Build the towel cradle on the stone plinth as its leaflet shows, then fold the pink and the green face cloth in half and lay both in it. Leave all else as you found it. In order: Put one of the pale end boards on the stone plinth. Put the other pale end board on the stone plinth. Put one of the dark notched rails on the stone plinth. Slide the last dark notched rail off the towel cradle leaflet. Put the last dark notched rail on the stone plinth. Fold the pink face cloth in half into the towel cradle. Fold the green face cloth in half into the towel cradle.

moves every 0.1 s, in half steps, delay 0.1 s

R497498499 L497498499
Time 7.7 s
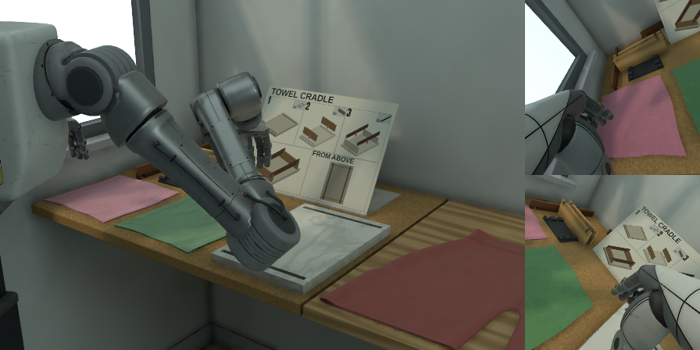C519 R487624619500600500525500597104t509490633i525612635m507613635r489613631e494620522 L375627651500600500475500403104t509510633i525388635m506387635r489387631e330643590

hold
Lr499511501
Lr499545493
Li501500500r500563468
Lr501554444
Lr502525450
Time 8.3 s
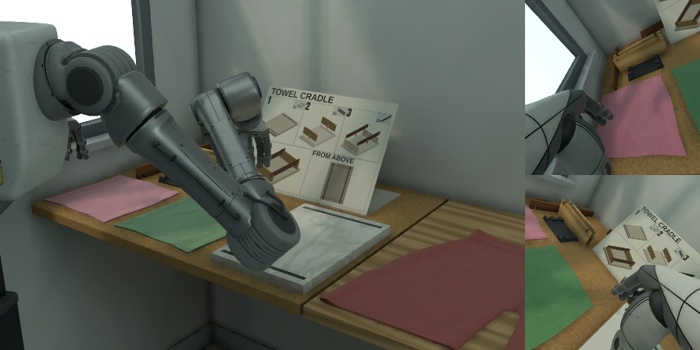C519 R487624619500600500525500597104t509490633i525612635m507613635r489613631e494620522 L375627651500600500475500403104t509510633i525388635m506387635r487444612e330643590

hold
Lr500500492
Lr500499497
hold
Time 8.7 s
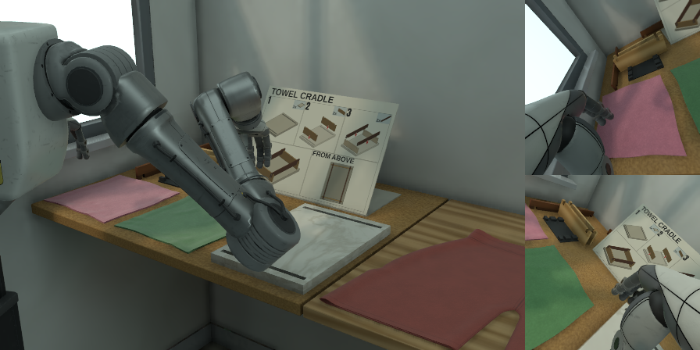C519 R487624619500600500525500597104t509490633i525612635m507613635r489613631e494620522 L376627651500600500475500403104t509510633i526388635m506387635r489457572e330643590

Rr500489501
Rr499455493
Ri501500500r499437468
Rr500447443
Rr501476449
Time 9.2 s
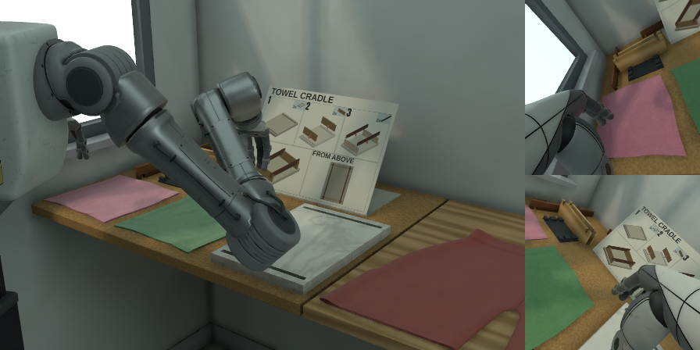C519 R487624619500600500526500597104t509490633i525612635m507613635r488556612e494620522 L376627651500600500475500403104t509510633i526388635m506387635r489456571e330643590

hold
hold
hold
B500500497
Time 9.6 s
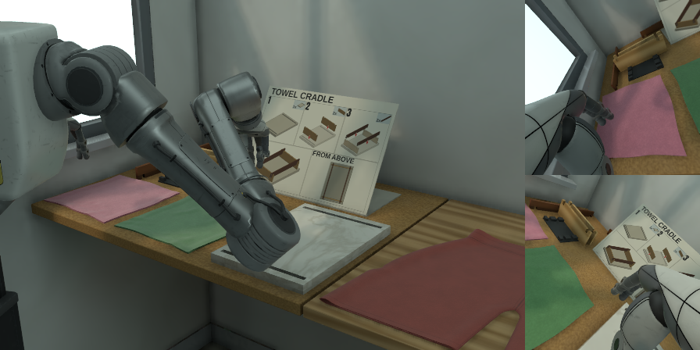C519 R487624619500600500526500597104t509490633i526612635m507613635r489544572e494620522 L375627651500600500475500403104t509510633i526388635m506387635r489456571e330643590

B501499490
B501497479
B502496468
B503495458
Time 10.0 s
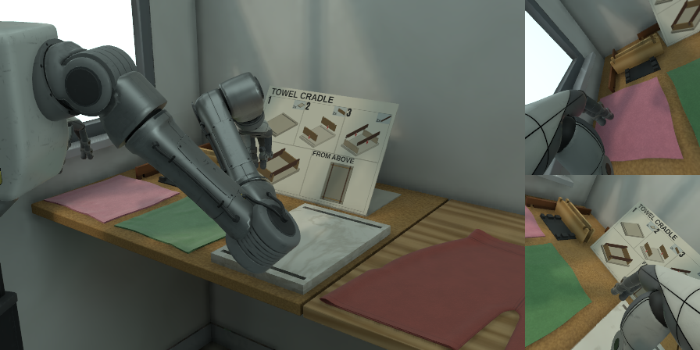C519 R491624615500600500529500596104t509490633i526612635m507613635r489544572e494620515 L381627651500600500471500404104t509510633i526388635m506387635r489456571e334643592

B503493449
B503492440
B504491432
B504491426
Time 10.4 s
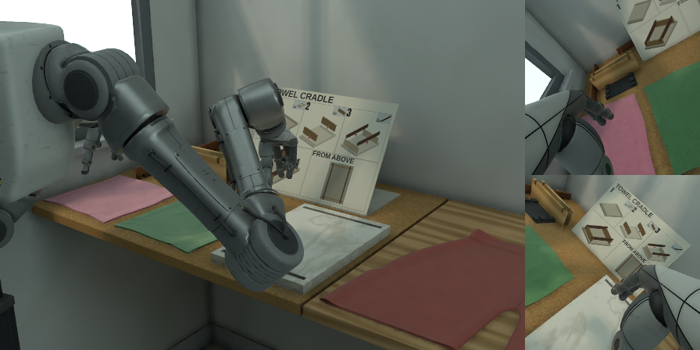C519 R506624594500600500544500590104t509490633i526612635m507613635r489544572e494620494 L403627647500600500456500410104t509510633i526388635m506387635r489456571e348643596

B504490421
B504490418
B505489416
B505489417
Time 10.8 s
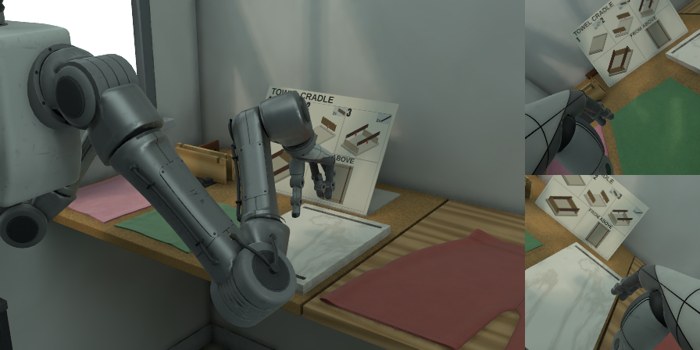C519 R521624561500600500563500578104t509490633i526612635m507613635r489544572e486620465 L433627636500600500437500422104t509510633i526388635m506387635r489456571e368643599

B505489417
B504490420
B504491424
B504491430
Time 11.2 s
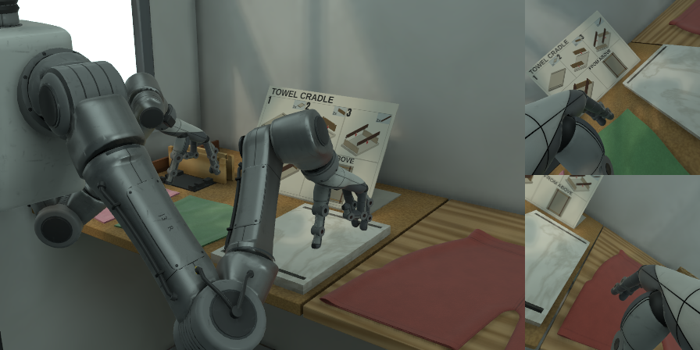C519 R529624524500600500579500561104t509490633i526612635m507613635r489544572e473620440 L461627617499600500421500439104t509510633i526388635m506387635r489456571e389643596

B504492436
B503493444
B503494453
B502495463
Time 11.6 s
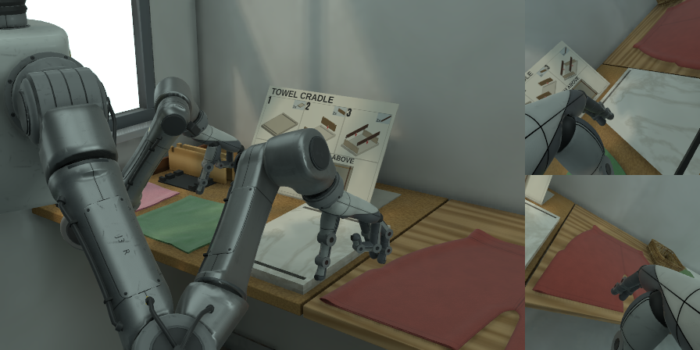C519 R529624495500600500589500546104t509490633i526612635m507613635r489544572e460620424 L478627600500600500411500454104t509510633i526388635m506387635r489456571e403643592

B502497474
B501498485
hold
hold
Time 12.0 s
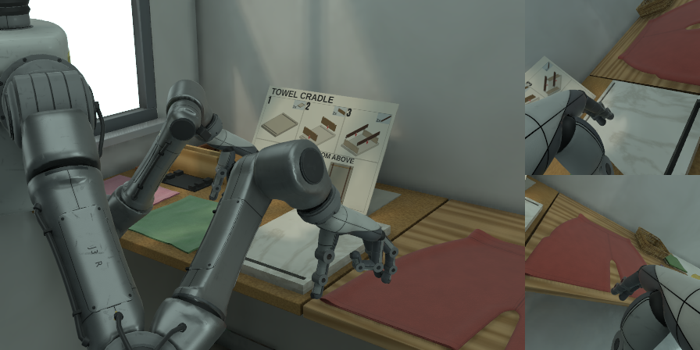C519 R528624485500600500592500540104t509490633i526612635m507613635r489544572e455620419 L484627592500600500408500460104t509510633i526388635m506387635r489456571e407643590

hold
hold
hold
R498496501 L498496501
R498488501e503490501 L498488501e502490499
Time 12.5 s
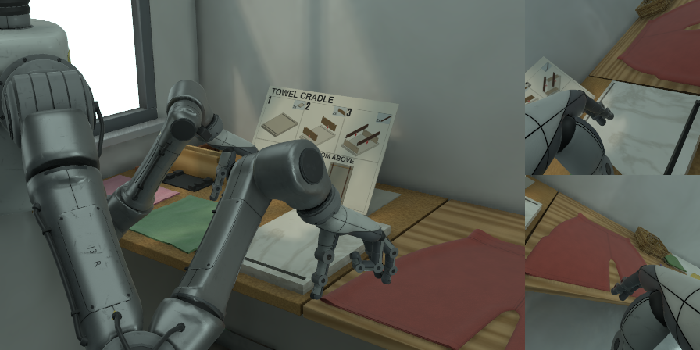C519 R528624485500600500592500540104t509490633i526612635m507613635r489544572e455620419 L484627592500600500408500460104t509510633i526388635m506387635r489456571e407643590

R496474501e501478502 L496476501e500476500
R496462501e500464500 L496464501e498462501
R496452501e503456501 L496452501e504456501
R498442501e508450499 L498442501e513450500
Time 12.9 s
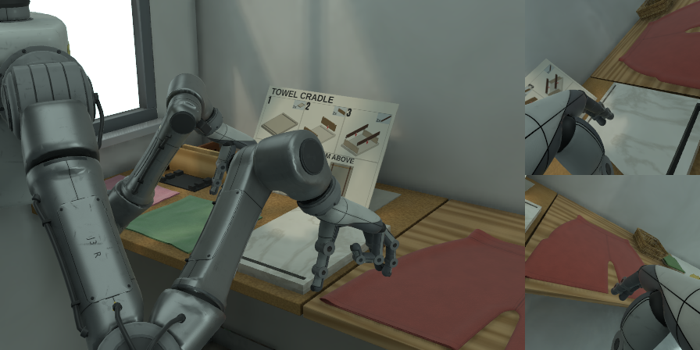C519 R528618485500600500592500540104t509490633i526612635m507613635r489544572e456614419 L483621592500600500408500460104t509510633i526388635m506387635r489456571e407636590

R498442501e508450499 L498444501e513450500
R498450501e504454501 L498452501e504454501
R496454501e501456502 L496456501e500456500
R496456501e501456502 L496456501e500456500
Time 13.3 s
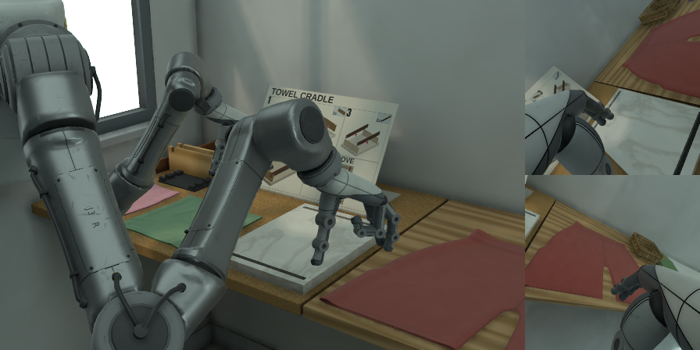C519 R528607485500600500592500540104t509490633i526612635m507613635r489544572e457604419 L484610592500600500408500460104t509510633i526388635m506387635r489456571e409627590

R496454501e500456500 L496456501e500456500
R496456501e500456500 L498456501e500456500
R498456501e500456500 L498458501e500456500
R498456501e501458502 L496456501e500456500
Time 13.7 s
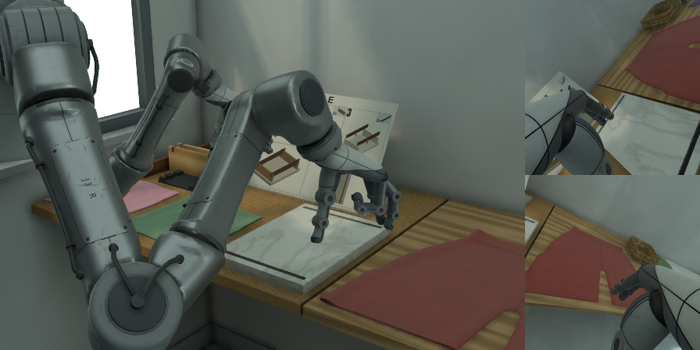C519 R528598485500600500592500540104t509490633i526612635m507613635r489544572e456595419 L484601592500600500408500460104t509510633i526388635m506387635r489456571e408617590

R496456501e501458502 L496456501e500456500
R496454501e501456502 L496454501e503456501
R496454501e500456500 L496456501e502456499
R498460501e498458501 L498462501e496458499
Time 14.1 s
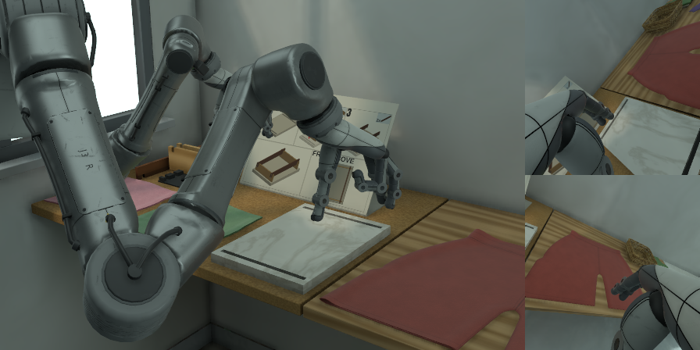C519 R528589485500600500592500540104t509490633i526612635m507613635r489544572e456586419 L483592592500600500408500460104t509510633i526388635m506387635r489456571e408608590

R496474501e492468503 L498474501e490466502
hold
R496496501
hold
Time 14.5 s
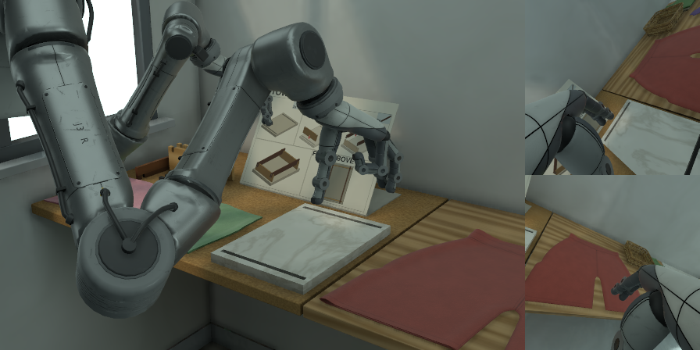C519 R527585485500600500592500540104t509490633i526612635m507613635r489544572e455582419 L484588592500600500408500460104t509510633i526388635m506387635r489456571e407604590

hold
R498496501
L495498504t501496501i500502501m500502500
L490506525500498500500t501493501i500506501m500505500e488502538
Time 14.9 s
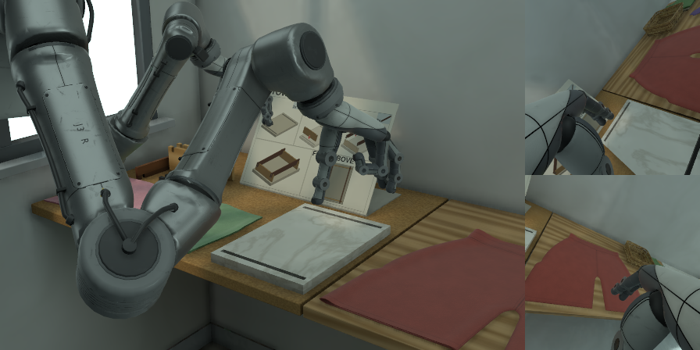C519 R528585485500600500592500540104t509490633i526612635m507613635r489544572e455582419 L484588592500600500408500460104t509510633i526388635m506387635r489456571e407604590

L483516553500494500500t502490500i500509500m500508500e473504561
L476524581500492500500t502490500i500508499m500510500e458506560
L473532597499490498500t502490500i500505498m500511500e446506568
L472534604499490498500t502490500i500505499m500511500e436498593
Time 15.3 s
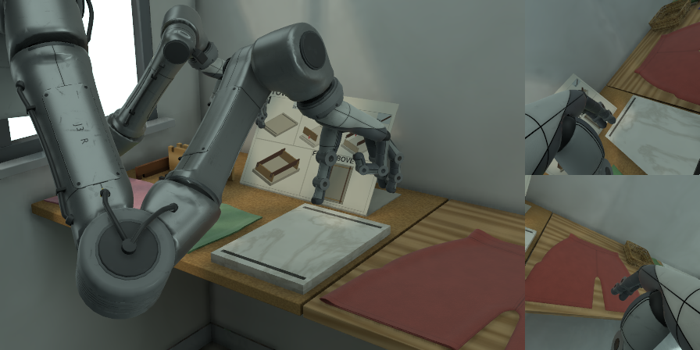C519 R528585485500600500592500540104t509490633i526612635m507613635r489544572e455582419 L481592604499600500410500457084t511498634i526399636m506397635r489456571e399605603

L470534606500490500500t502490500i500507500m500511500e434494588
L472532604500490500500t502489500i500510500m500511500e437494561
L472534604499488498500t502490500i500511500m500511500
L472534604501488497500t502490500i500511500m500511500
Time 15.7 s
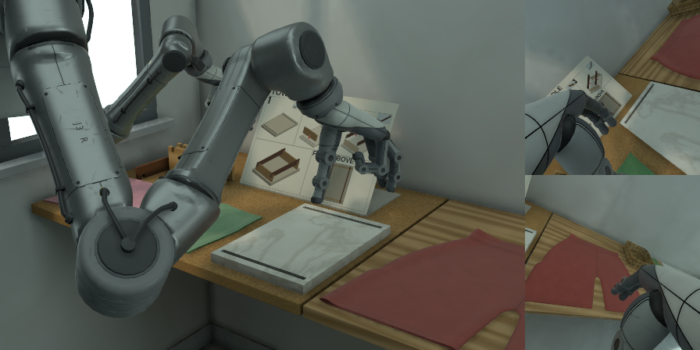C519 R528585485500600500592500540104t509490633i526612635m507613635r489544572e455582419 L476599626499600499413499450059t513485634i526408635m506411635r489456571e386604617

L472534604502490499500t501491500i500511500m500511500
L472534604502490499500t501492500i500511500m500511500
L472534604502488499500t501492500i500511500m500511500
L470536604502488499500t501491500i500511500m500505500
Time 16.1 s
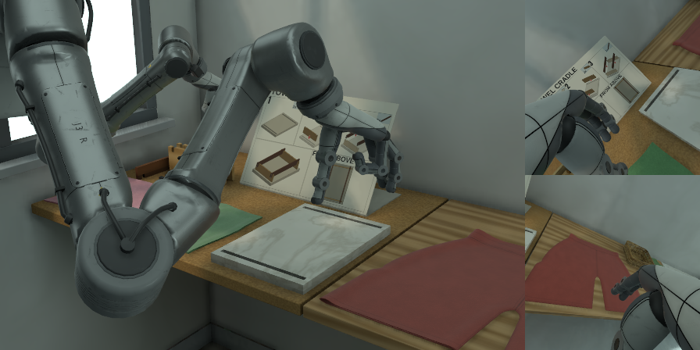C519 R528585485500600500592500540104t509490633i526612635m507613635r489544572e455582419 L471607647500600499417499444034t514474634i526422635m506425635r489456571e376603624

L472534604502490499500t501493500i500504500m500505500
L472534604502490499500t500497500i500505500
L472536604502490499500i500501500m501500500
L472536604501488497500t500495499i500504500m500503499r500500499
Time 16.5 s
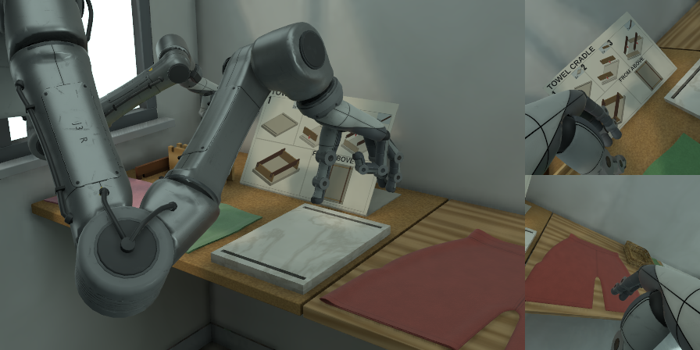C519 R528585485500600500592500540104t509490633i526612635m507613635r489544572e455582419 L466614669499600500422499438020t516467634i526430635m506432635r489456571e370600630

L472534604502488499500t500500501i500501500m500501500r500501500
L471534602502490499500t500498500i500501500m500502500
L472534604502490499500t500492498i499505499m500504499r500500498
L473536601502488499500t500500499i500501500m501500500r501500500
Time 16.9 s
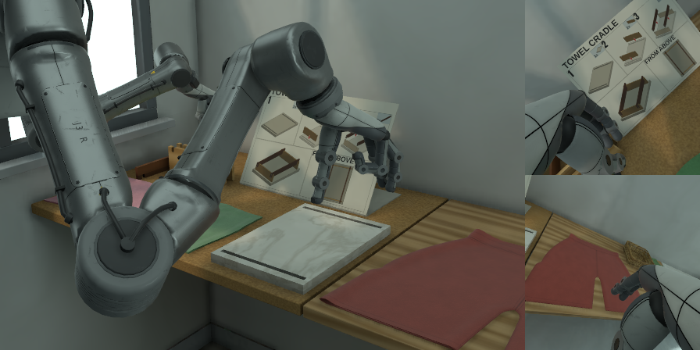C519 R528585485500600500592500540104t509490633i526612635m507613635r489544572e455582419 L460621691500600499427499432017t516466634i526432635m507433635r489457571e368597636

L473534601502488499500t500502500m500499500r500500501
L473536601502490499500
L473534603502490499500i500499500
L473534601502490499500
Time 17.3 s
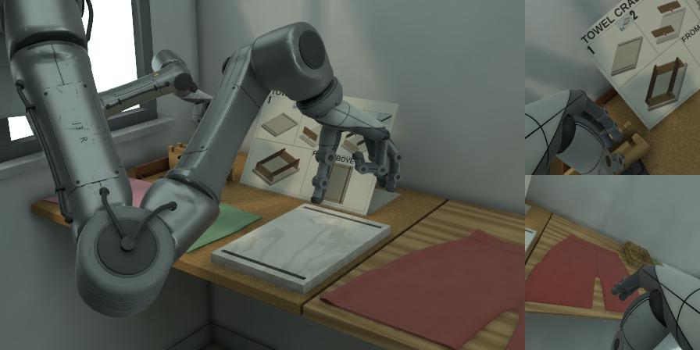C519 R528585485500600500592500540104t509490633i526612635m507613635r489544572e455582419 L455629712500600499432499427016t516465634i526434635m507433635r489457571e370592643

L473532597504490499500
L479528578504492499500
L486520556503494501500
L491510529503496501500
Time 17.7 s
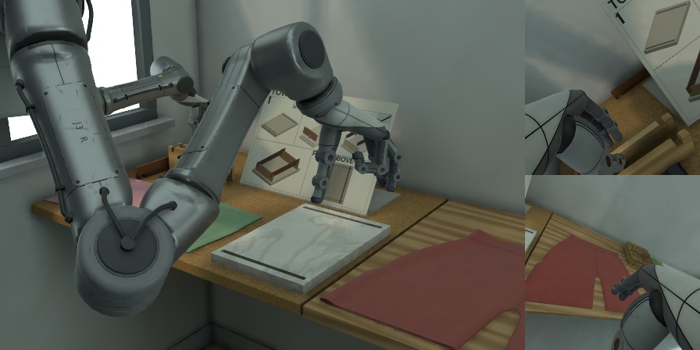C519 R528585485500600500592500540104t509490633i526612635m507613635r489544572e455582419 L451635731501600499437500423016t516466634i525433635m507433635r489457572e374588649

hold
hold
hold
hold
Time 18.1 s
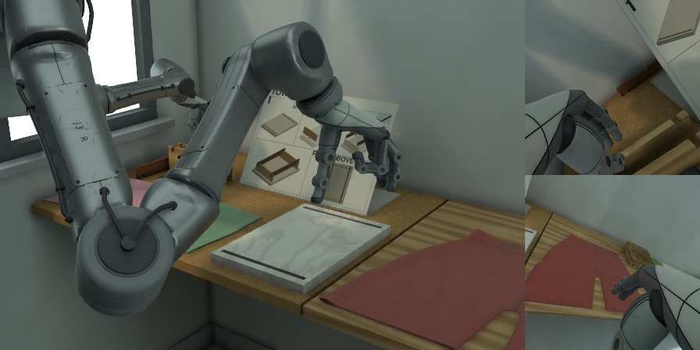C519 R528585485500600500592500540104t509490633i526612635m507613635r489544572e455581419 L450636733500600500438500422016t516466634i525433635m507433635r489457572e375588649

hold
L501498497
L501496496
hold
hold
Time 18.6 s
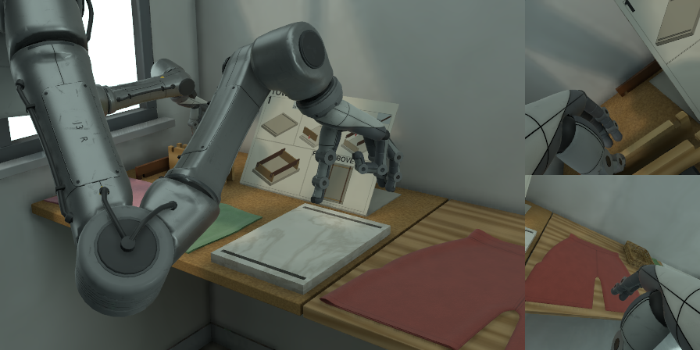C519 R528585485500600500592500540104t509490633i526612635m507613635r489544572e455581419 L451636733500600500438500422016t516466634i525433635m507433635r489457572e375588649

hold
L503516501
L507532502
L506536500
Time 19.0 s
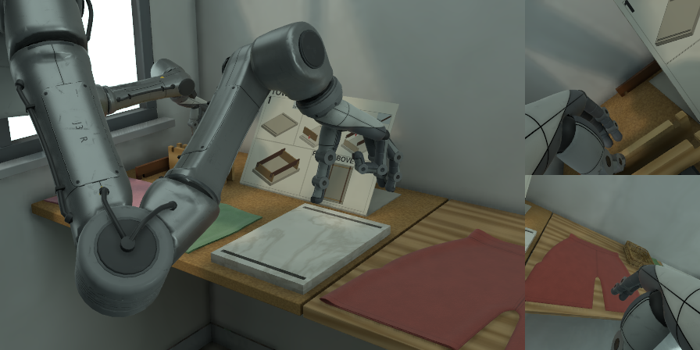C519 R527585485500600500592500540104t509490633i526612635m507613635r489544572e455581419 L451638733500600500438500422016t516466634i525433635m507433635r489457572e377588649

L502532499
L499530498
L497528497
L497516499
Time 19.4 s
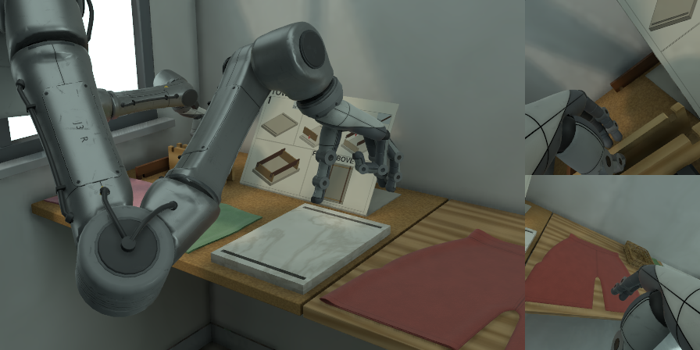C519 R528585485500600500592500540104t509490633i526612635m507613635r489544572e455581419 L452646733500600500438500422016t516466634i525433635m507433635r489457572e378589648

hold
hold
Li500501500m500501500
Lt501497500i500504500m500505500
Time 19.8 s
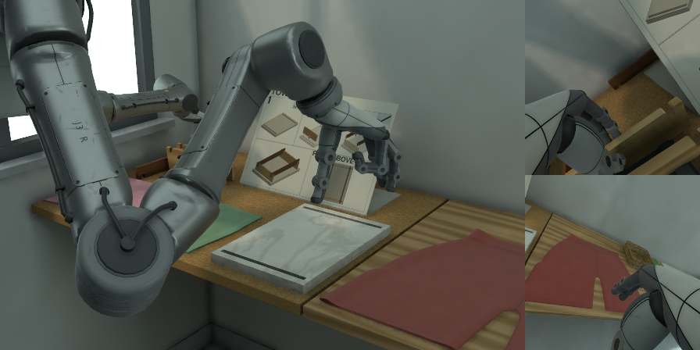C519 R528585485500600500592500540104t509490633i526612635m507613635r489544572e455581419 L452647733500600500438500422016t516466634i525433635m507433635r489457572e379589648

hold
Li500504500m500505500
Lt500497500i500504500m500505500
Li500504500m500505500
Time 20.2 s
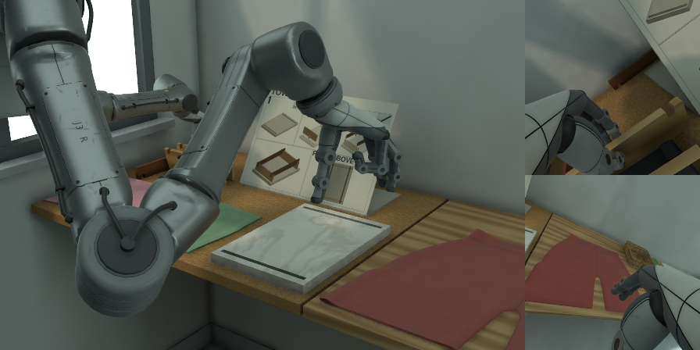C519 R528585485500600500592500540104t509490633i526612635m507613635r489544572e455581419 L452647733500600500438500422009t516463634i525438635m507438635r489457572e379589648

Lt500502500i500505500m500499500
Lt500498499i500501499m500502499
Lt501490497i499503498m500504497r500499498
Lt502483495i499505498m499508497r500500497
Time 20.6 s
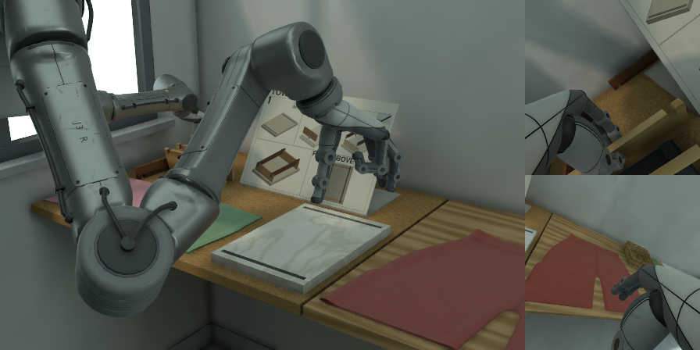C519 R528585485500600500592500540104t509490633i526612635m507613635r489544572e455581419 L452647733500600500438500422008t516464634i526440635m507440635r489457572e379589648

Lt502482494i498507497m499508496r500500497
Lt501484495r500500497
Lt501485495r500500497
Lt501484495r500500497
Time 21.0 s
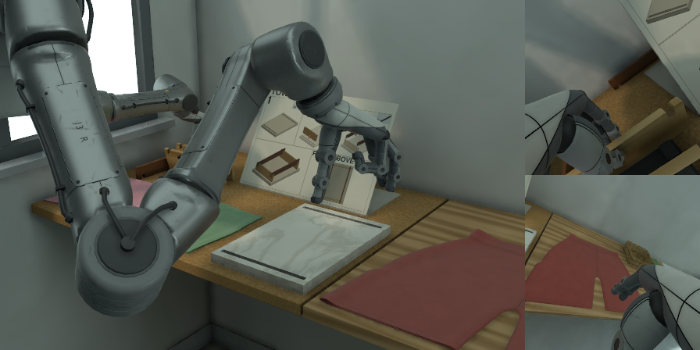C519 R528585485500600500592500540104t509490633i526612635m507613635r489544572e455581419 L452647733500600500438500422005t517462634i525440635m506440635r489456568e379589648

Lt501484495r500499497
Lt501485495r500499497
Lt501485495r500499497
L497496499t501485495r500499497
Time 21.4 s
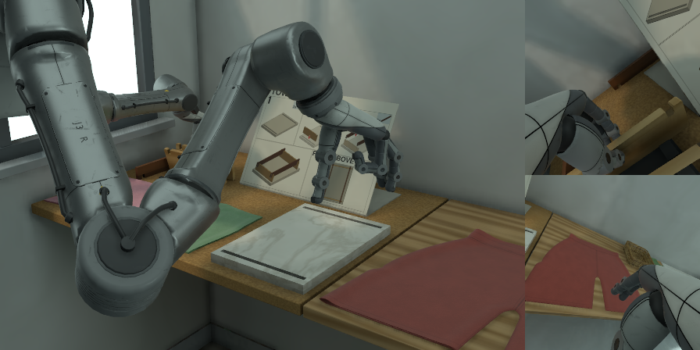C519 R528585485500600500592500540104t509490633i526612635m507613635r489544572e455581419 L452647733500600500438500422005t517461634i525440635m506440635r489456564e379589648

Lt501485495
Lt501485495r500499498
Lt501485495r500499499
Lt501485495i499507498r500499499
Lt500485495
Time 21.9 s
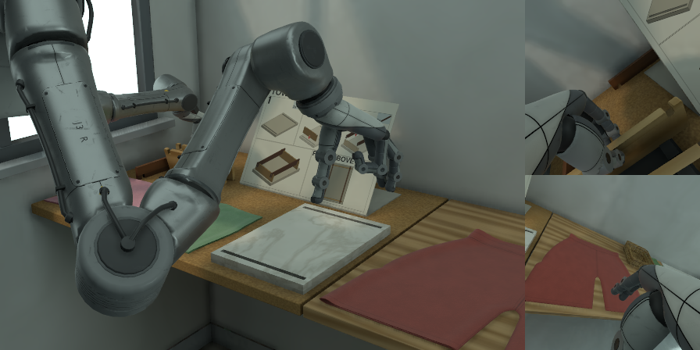C519 R528585485500600500592500540104t509490633i526612635m507613635r489544572e455581419 L452647733500600500438500422005t517461634i525440635m506440635r489454560e379589648

L499480498t500485495
L499452498t500485494
L499422496t500485494
L499398492t500485495
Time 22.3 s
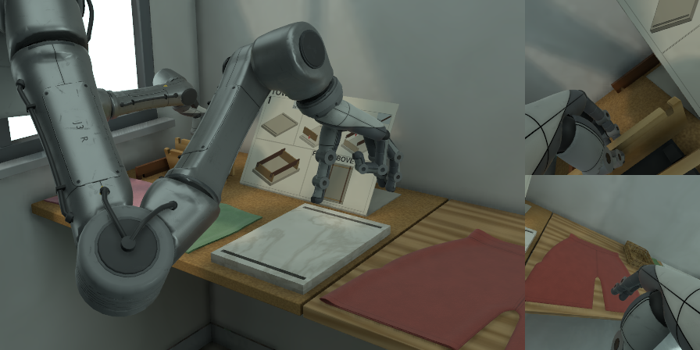C519 R528585485500600500592500540104t509490633i526612635m507613635r489544572e455581419 L452639733500600500438500422005t517461633i525440635m506440635r489454560e376588649

L505396473t500485495
L515412441t500485495
L526446412t500485495e488516479
L532476395t500485495e496528465
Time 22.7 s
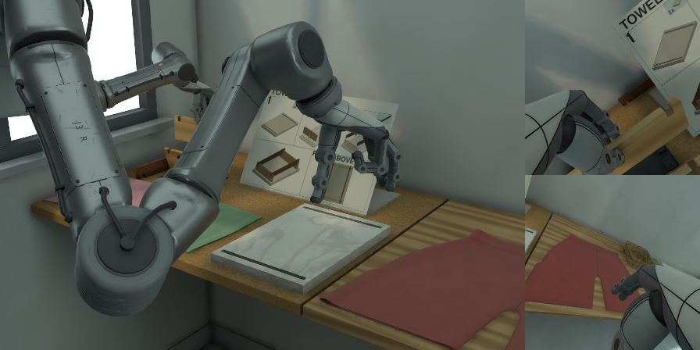C519 R527585485500600500592500540104t509490633i526612635m507613635r489544572e455581419 L455622723501600501438501422005t517461634i525440635m506440635r489454560e372589648

L539500390t500485495
L550512391t500485495
L561514397t500485495
L570514407t500485495
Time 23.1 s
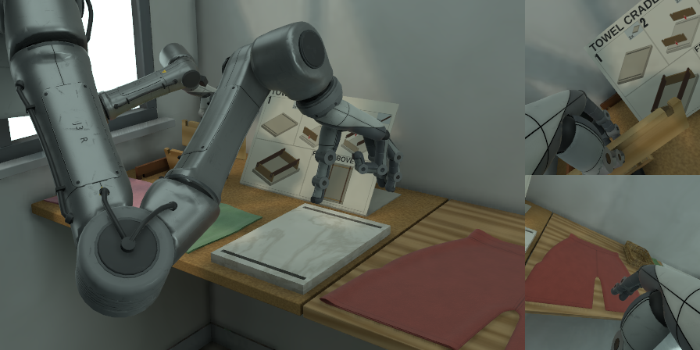C519 R528585485500600500592500540104t509490633i526612635m507613635r489544572e455582419 L464623701500600501438501422005t517461634i525440635m506440635r489454560e375596637

L580512414t500485495
L586512420t500485495
L590514425t499485495
L591512427t499485495
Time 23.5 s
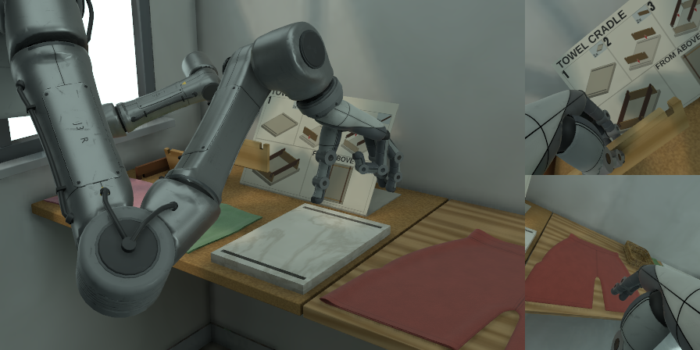C519 R528585485500600500592500540104t509490633i526612635m507613635r489544572e455582419 L482626684500600500438500422005t517461634i525440635m506440635r489454560e388599629

L588512426t499485495i499508497
L590512425t499485495
L590512425t499485495
L590512425t499485495e570488475
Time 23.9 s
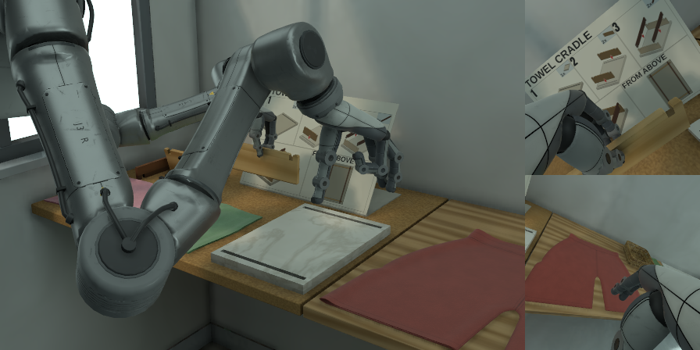C519 R528585485500600500592500540104t509490633i526612635m507613635r489544572e455582419 L500629669500600500438500422005t517462634i526440635m507440635r489454560e403599621

L588512426t499485495e561480493
L587512428t499485495e560472506
L587512428t499485495e564466507
L587512428t499485495e569462509
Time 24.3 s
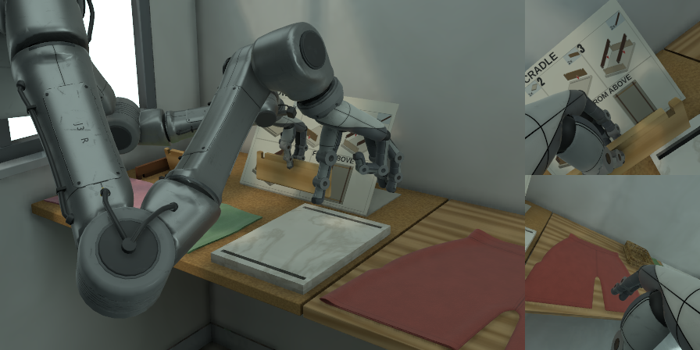C519 R528585485500600500592500540104t509490633i526612635m507613635r489544572e455581419 L519632653499600501438500422005t517462634i526440635m507440635r489454560e416594621

L589512428t499485495e574454511
L586510431t499485495e579448508
L576508439t499485495e574452488
L557506452t499485495
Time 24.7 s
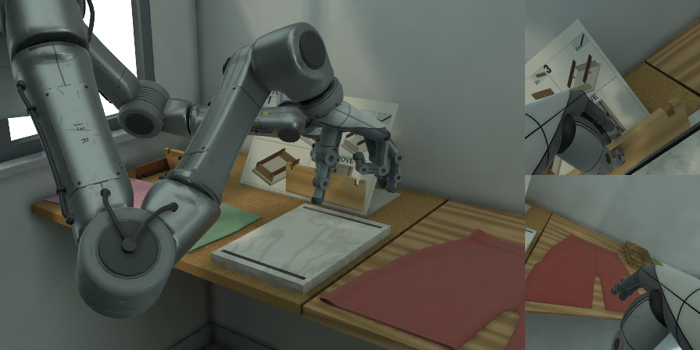C519 R528585485500600500592500540104t509490633i526612635m507613635r489544572e455582419 L537635639499600501438500422005t517462634i526440635m507440635r489454560e432585620

L533502469t499485495
L514498486t499485495
Lt499485495
Lt499485495
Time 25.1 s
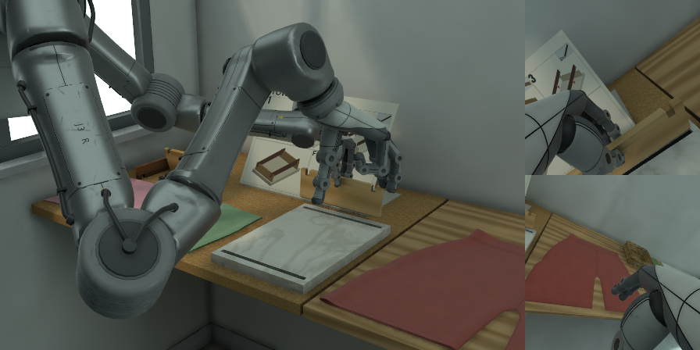C519 R528585485500600500592500540104t509490633i526612635m507613635r489544572e455581419 L542636634500600500438500422005t517462634i526440635m507440635r489454560e437582617

Lt499485495
Lt499485495
Lt499485495
L496498499t499485495
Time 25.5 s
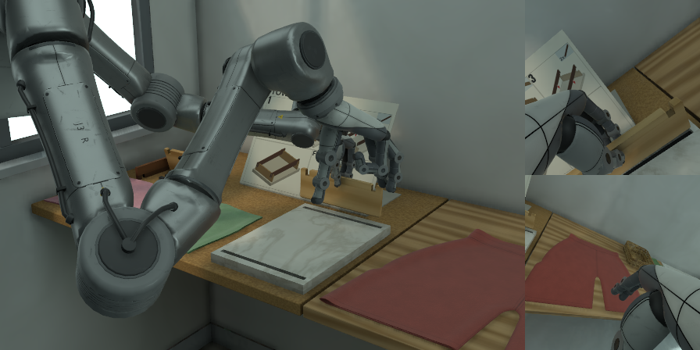C519 R528585485500600500592500540104t509490633i526612635m507613635r489544572e455581419 L542636634500600500438500422005t517462634i526440635m507440635r489454560e437582617

Lt499485495i498508497
Lt499485495
L496498501t499485495
Lt499485495
L499500503t499485495
L501510504503502501500t499485495
